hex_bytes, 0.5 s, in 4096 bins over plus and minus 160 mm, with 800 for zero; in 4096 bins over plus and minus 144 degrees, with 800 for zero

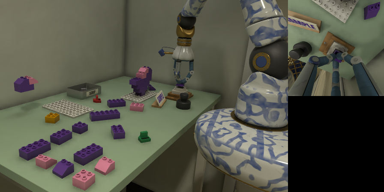R 170 247 1045, 0 100 1, 51 -1 86, 3, tips 0 -8 145, 8 4 146, -10 5 145. Base. Camera 323, 2 30 95, 100 -5 0

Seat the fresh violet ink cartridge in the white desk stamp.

8017E48467EB7FF808E7C800800800800800800800800800800800800
